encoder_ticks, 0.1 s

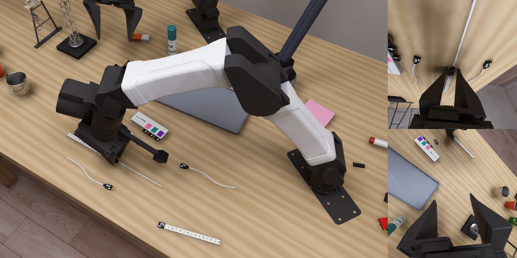R joints -3 -9 121 47 64 94, 372 -201 141, 35 42 -83, 93 -10 34, 75. L joints 31 41 73 47 84 -24, 473 56 14, 22 -25 -94, 82 57 4, 23. Camera 505 520 741, -26 -52 -81, -91 42 2
2016,1942,3420,2583,2776,3113,75,2397,2512,2884,2587,3005,1774,23

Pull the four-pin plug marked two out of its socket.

2016,1942,3420,2583,2776,3113,75,2396,2511,2885,2585,3004,1774,23
